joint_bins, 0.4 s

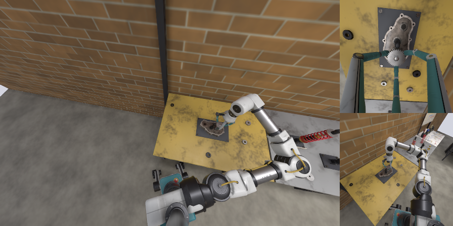R joints 92 97 -66 111 -84 103 -112, 390 -468 117, 0 0 -100, 61 -79 0, 49, tips 0 -31 199, 26 16 199, -27 15 199. Torso joints 206. Base. Camera 203 -28 925, 43 -11 -90, -27 -96 -1

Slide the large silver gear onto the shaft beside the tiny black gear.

116 132 117 132 122 105 127 49 128 128 128 128 128 128 128 128 128 128 128 128 128
